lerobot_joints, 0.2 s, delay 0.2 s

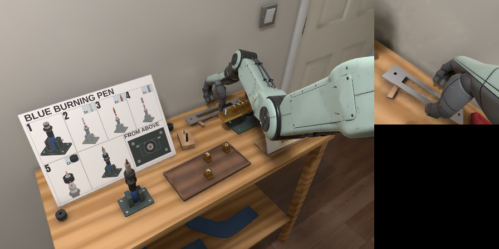R joints 9 39 52 17 -58 -29, 813 -50 879, 0 0 -100, 97 26 0, 59, tips 20 17 149, 31 95 150, 8 95 150, -13 48 79. Torso joints 716. Base. Camera -63 294 1532, 75 -19 -63, -26 -96 -2
{"j1.pos": 9.2, "j2.pos": 38.9, "j3.pos": 52.3, "j4.pos": 17.0, "j5.pos": -57.9, "j6.pos": -29.0, "grip.pos": 51, "thumb_x.pos": 19.8, "thumb_y.pos": 16.7, "thumb_z.pos": 148.9, "index_x.pos": 30.8, "index_y.pos": 94.8, "index_z.pos": 149.7, "middle_x.pos": 8.1, "middle_y.pos": 94.9, "middle_z.pos": 149.6, "ring_x.pos": -13.3, "ring_y.pos": 48.4, "ring_z.pos": 79.3, "t1.pos": 715.9, "forward.pos": 0.0, "left.pos": 0.0, "turn_left.pos": 0.0}

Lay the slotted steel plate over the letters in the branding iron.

{"j1.pos": 9.2, "j2.pos": 38.6, "j3.pos": 51.9, "j4.pos": 17.1, "j5.pos": -56.8, "j6.pos": -29.3, "grip.pos": 51, "thumb_x.pos": 19.8, "thumb_y.pos": 17.6, "thumb_z.pos": 148.9, "index_x.pos": 30.9, "index_y.pos": 94.3, "index_z.pos": 149.7, "middle_x.pos": 8.1, "middle_y.pos": 94.7, "middle_z.pos": 149.5, "ring_x.pos": -13.3, "ring_y.pos": 48.5, "ring_z.pos": 78.7, "t1.pos": 715.9, "forward.pos": 0.0, "left.pos": 0.0, "turn_left.pos": 0.0}
